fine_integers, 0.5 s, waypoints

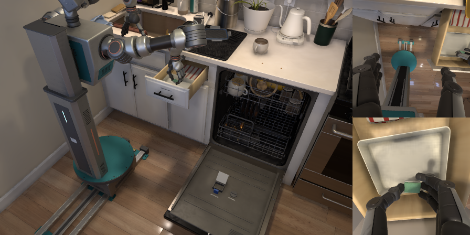R 392 -386 812, 1 0 -100, -5 -100 0, 32, tips 0 -23 144, 23 18 145, 0 27 147, -23 22 146. L 405 -90 1038, 0 0 -100, 0 -100 0, 126, tips 0 76 145, 23 -74 147, 0 -74 147, -23 -74 147. Base. Camera -862 -1103 1801, 64 37 -67, 49 -87 -1
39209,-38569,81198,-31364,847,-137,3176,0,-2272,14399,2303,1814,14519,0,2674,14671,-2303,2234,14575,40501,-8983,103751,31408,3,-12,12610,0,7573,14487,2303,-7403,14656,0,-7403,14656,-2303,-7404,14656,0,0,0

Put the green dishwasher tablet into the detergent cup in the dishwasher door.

39377,-40384,86737,-31375,839,-66,1800,0,-2182,14444,2303,2166,14590,0,2123,14608,-2303,2201,14579,40509,-8995,103750,31416,3,-4,12610,0,7573,14487,2303,-7403,14656,0,-7403,14656,-2303,-7404,14656,-10,1,0
